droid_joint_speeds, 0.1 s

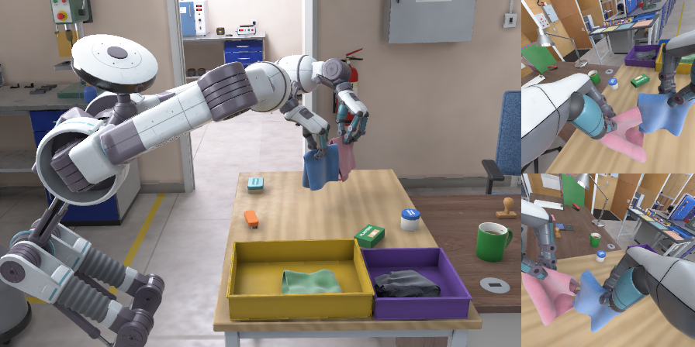R joints 154 17 -107 103 77 -89 134, 768 77 206, 18 19 -97, 71 -70 0, 2, tips 24 38 154, 29 62 154, 5 59 154. L joints 137 45 -91 76 118 -65 -11, 877 189 210, -19 -18 -96, -72 70 0, 0, tips 24 -38 153, 31 -58 154, 6 -55 152. Torso joints 281. Base. Camera 621 -1490 757, -3 93 -37, 100 2 -3

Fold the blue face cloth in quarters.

[0.00, 0.00, 0.00, 0.00, 0.00, 0.00, 0.00, 1.00, 0.000, 0.000, 0.000, 0.000, 0.000, 0.000, 0.000, 0.000, 0.000, 0.00, 0.00, 0.00, 0.00, 0.00, 0.00, 0.00, 1.00, 0.000, 0.000, 0.000, 0.000, 0.000, 0.000, 0.000, 0.000, 0.000, 0.000, 0.000, 0.000, 0.00]
